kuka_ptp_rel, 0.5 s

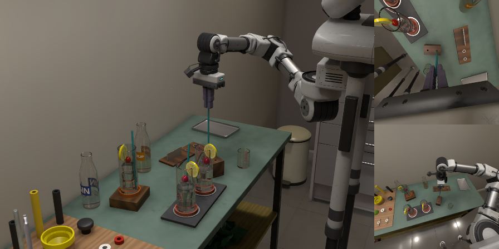R joints 48 107 -67 118 -63 100 1, 608 106 1113, -1 1 -100, 97 -26 -1, 6. Torso joints 653. Base. Camera -78 1536 1701, 44 -81 -39, -88 -47 -1

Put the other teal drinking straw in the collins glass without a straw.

PTP_REL {A1 -5.82, A2 8.15, A3 6.31, A4 -9.66, A5 8.25, A6 5.66, A7 1.63}
GRIP(7.7)
